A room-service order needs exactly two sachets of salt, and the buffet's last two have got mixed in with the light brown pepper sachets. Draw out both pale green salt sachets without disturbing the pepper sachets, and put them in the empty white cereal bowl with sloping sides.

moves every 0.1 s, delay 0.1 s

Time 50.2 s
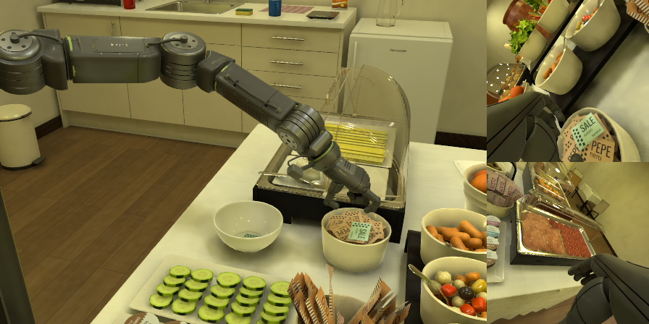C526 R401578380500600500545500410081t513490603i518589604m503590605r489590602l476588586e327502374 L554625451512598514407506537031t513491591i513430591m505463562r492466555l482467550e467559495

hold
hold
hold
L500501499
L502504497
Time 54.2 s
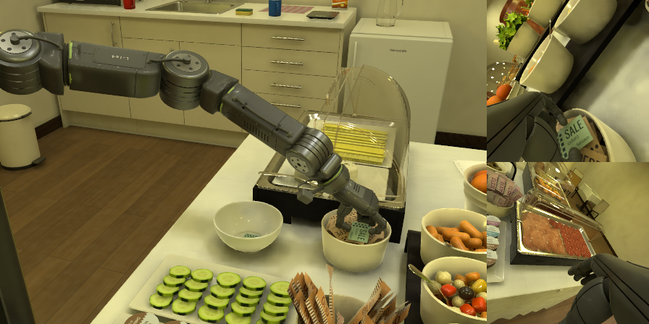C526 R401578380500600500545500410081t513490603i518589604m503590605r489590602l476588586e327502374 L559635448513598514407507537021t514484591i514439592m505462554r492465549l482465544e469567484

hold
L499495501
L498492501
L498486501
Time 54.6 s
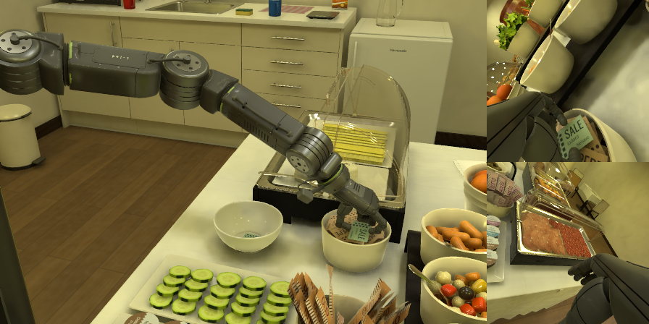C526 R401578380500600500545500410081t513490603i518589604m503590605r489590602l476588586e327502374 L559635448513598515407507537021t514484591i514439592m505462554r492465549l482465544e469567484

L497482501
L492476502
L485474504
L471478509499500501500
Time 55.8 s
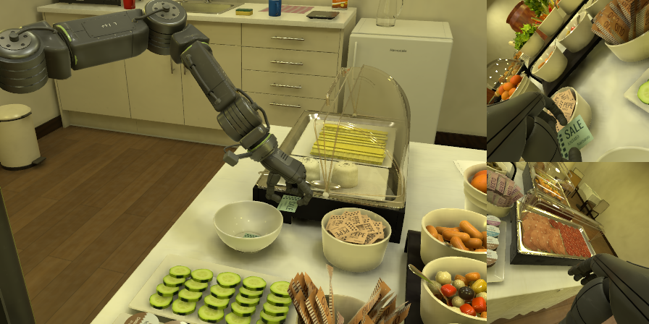C526 R401578381500600500544500410081t513490603i518589604m503590605r489590602l476588586e327502374 L521625459508600504407507536021t514484591i514439592m505462554r492465549l482465544e456546517

L455519514496500503500
L467516510
L478512506
L488506503
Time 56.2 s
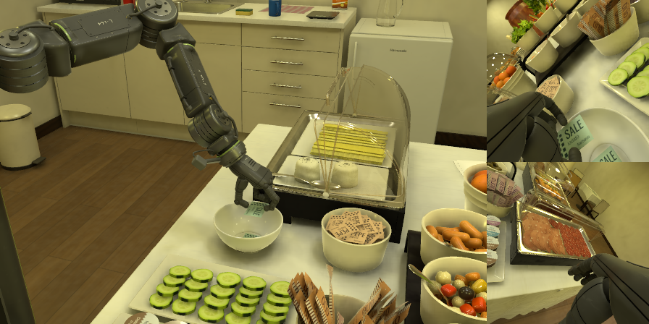C526 R401578381500600500545500410081t513490603i518589604m503590605r489590602l476588586e327502374 L506632463506600499407506536021t514484591i514439592m505462554r492465549l482465544e450545524

hold
L498500501500500501500
hold
hold
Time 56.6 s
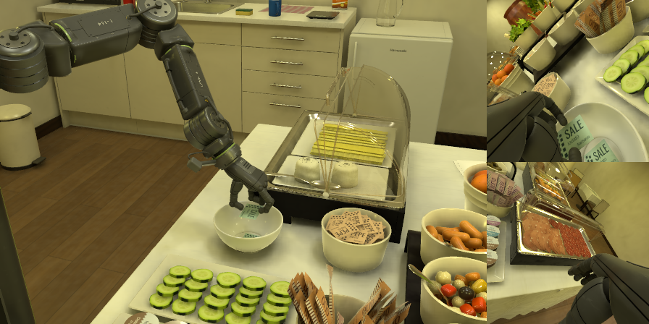C526 R401578380500600500545500410081t513490603i518589604m503590605r489590602l476588586e327502374 L504633464505600499407505536021t514484591i514439592m505462554r492465549l482465544e449545524

hold
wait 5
L499503501
L498508501
L497516501500500501500
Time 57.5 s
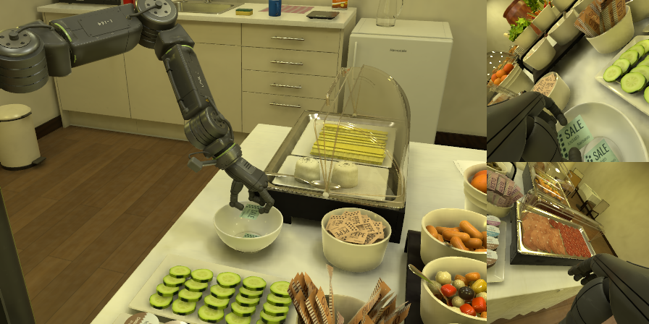C526 R401578380500600500545500410081t513490603i518589604m503590605r489590602l476588586e327502374 L505633464504600499407504536021t514484591i514439592m505462554r492465549l482465544e449545524

L495524501500500502500
L496530501500500503500
L497531500500500503500
L498527501501500502500
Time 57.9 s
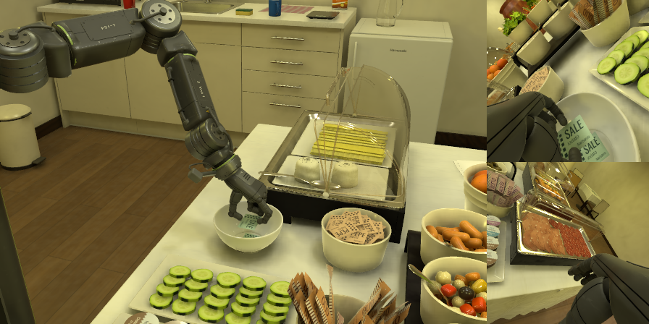C526 R401578380500600500545500410081t513490603i518589604m503590605r489590602l476588586e327502374 L504641464502600499407502536021t514484591i514439592m505462554r492465549l482465544e452548522

L498520500
L498514500
L499510501500500500500t499498500i500505498
Lt500499500i500502499
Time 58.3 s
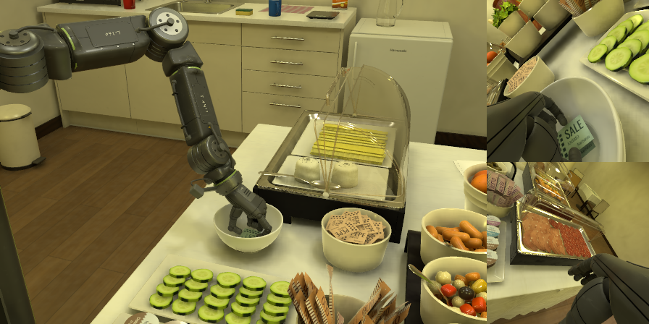C526 R401578380500600500545500410081t513490603i518589604m503590605r489590602l476588586e327502374 L503650464500600500407500536021t514484591i514439592m505462554r492465549l482465544e455551518

Lt500501500i500499500
Lt500501499i500498500
Lt500503499i500497500
Lt498505500i499494500m500501502r500500502l500500501
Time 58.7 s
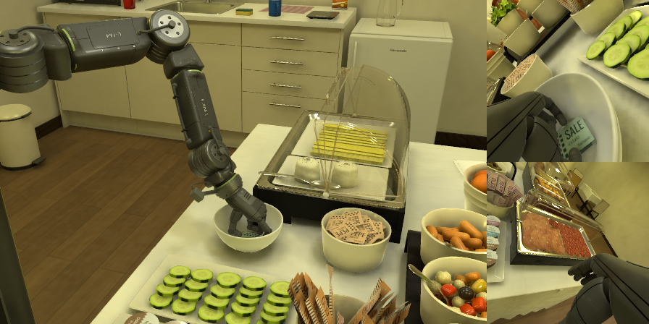C526 R401578380500600500545500410081t513490603i518589604m503590605r489590602l476588586e327502374 L503651464500600500407500536022t514485591i514439592m505462554r492465549l482465544e456552517

Lt499504500m500501504l500502502
Lt500502500m500501506r500502503l501502503
Lm500500505r500502503l500501502
Li500499499m500500504r500502503
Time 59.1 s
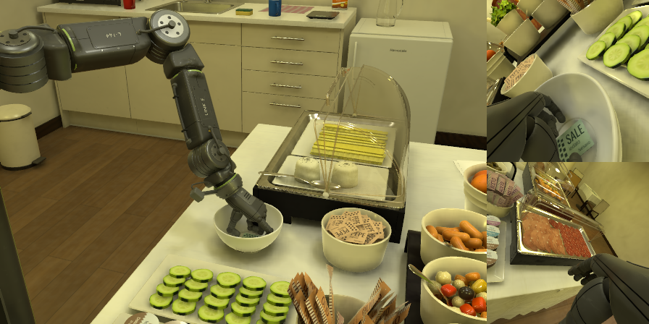C526 R401578380500600500545500410081t513490603i518589604m503590605r489590602l476588586e327502374 L503651464500600500407500536029t513489591i513433592m505463558r492465551l482467546e456552517

Lr500500502l500500501
Lm500500502
Lr500500501l501500501
Lr500500501l500500501
Lr500500501l500500501
L498495500l500500501
L498489500r500499501l500500501
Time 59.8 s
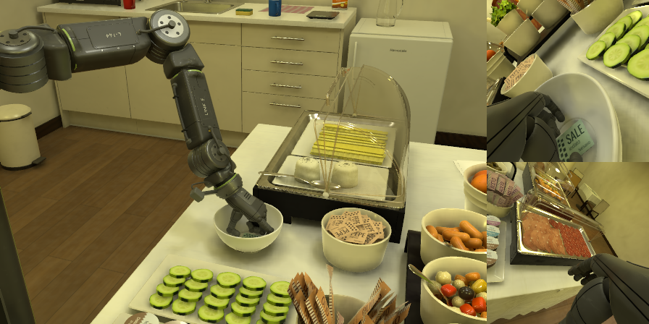C526 R401578380500600500545500410081t513490603i518589604m503590605r489590602l476588586e327502374 L503651464500600500407500536029t513489591i513432591m505463562r492467554l482467548e456552517

L498479500l500500501
L498469500500500499500l500500501
L498457500499500498500
L498448500499500497500e481480518
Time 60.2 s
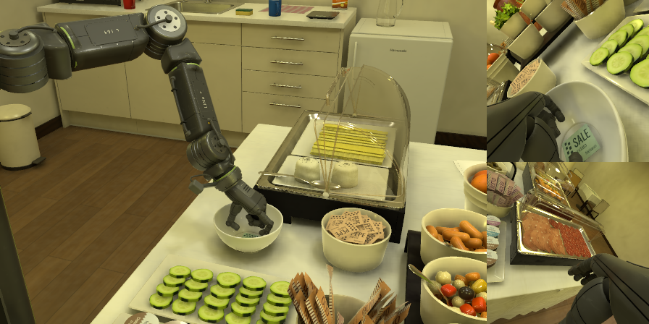C526 R401578380500600500545500410081t513490603i518589604m503590605r489590602l476588586e327502374 L503645464501600500407501536029t513489591i513432591m505463563r492466555l482467549e453549520

L498443501499500497500e478477519
L498442501e478476517
L498448500e483476510
L499456500
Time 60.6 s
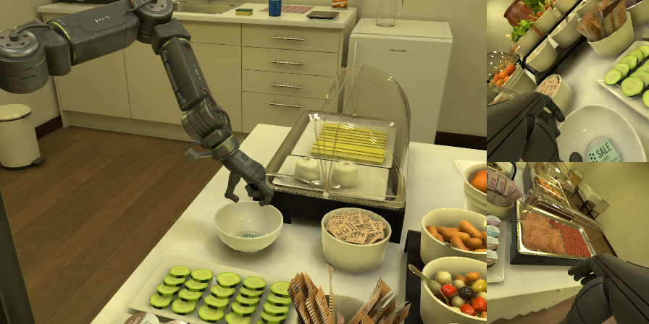C526 R401578381500600500545500410081t513490603i518589604m503590605r489590602l476588586e327502374 L503626464504600499407504536029t513489591i513432591m505463563r492466555l482467549e446541527

L499469500
L499479500
L499489500
hold
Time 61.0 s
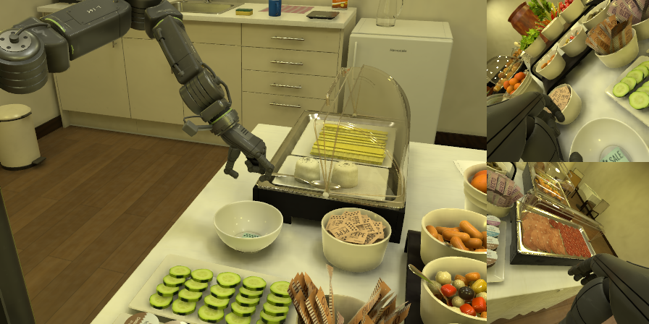C526 R401578380500600500545500410081t513490603i518589604m503590605r489590602l476588586e327502374 L503614464504600499407504536029t513489591i513432591m505463563r492466555l482467549e442535528

hold
hold
hold
hold
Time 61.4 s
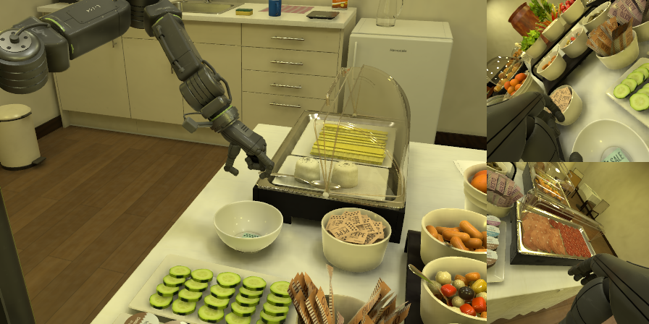C526 R401578380500600500545500410081t513490603i518589604m503590605r489590602l476588586e327502374 L503613464504600499407504536029t513489591i513432591m505463563r492466555l482467550e442534528

hold
hold
hold
hold
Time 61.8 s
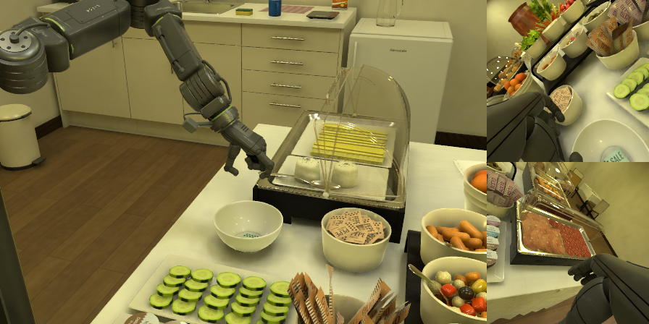C526 R401578380500600500545500410081t513490603i518589604m503590605r489590602l476588586e327502374 L503613464504600499407504536029t513489591i513432591m505463563r492466555l482467550e442534528

done
